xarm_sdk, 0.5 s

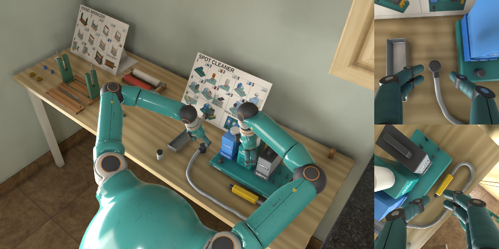R 498 -54 198, 8 -11 -99, -75 -66 1, 25, tips 0 -22 145, 12 20 146, -12 20 146. L 543 205 86, 38 -2 -93, -10 -99 -1, 50, tips 0 34 146, 12 -33 147, -12 -33 146. Base. Camera -340 -430 1219, 56 46 -69, 63 -78 0
right.set_servo_cartesian([498.0, -54.1, 198.3, 179.4, -7.7, -48.6])
right.set_gripper_position(169)
right.move_thumb(0.0, -21.8, 145.5)
right.move_index(11.5, 20.2, 146.3)
right.move_middle(-11.5, 20.5, 146.4)
left.set_servo_cartesian([543.2, 205.1, 86.5, -179.1, -22.1, -6.0])
left.set_gripper_position(334)
left.move_thumb(0.0, 33.9, 145.5)
left.move_index(11.5, -32.6, 146.7)
left.move_middle(-11.5, -32.9, 146.3)
base.move(0.0, 0.0, 0.0)

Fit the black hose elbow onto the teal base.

right.set_servo_cartesian([468.8, -44.1, 119.1, 179.6, -4.9, -77.1])
right.set_gripper_position(170)
right.move_thumb(0.0, -22.0, 145.4)
right.move_index(11.5, 20.3, 146.2)
right.move_middle(-11.5, 20.8, 146.1)
left.set_servo_cartesian([543.3, 205.2, 87.1, -179.1, -22.2, -6.0])
left.set_gripper_position(335)
left.move_thumb(0.0, 33.7, 145.9)
left.move_index(11.5, -32.7, 147.1)
left.move_middle(-11.5, -33.0, 146.3)
base.move(0.0, 0.2, 0.0)
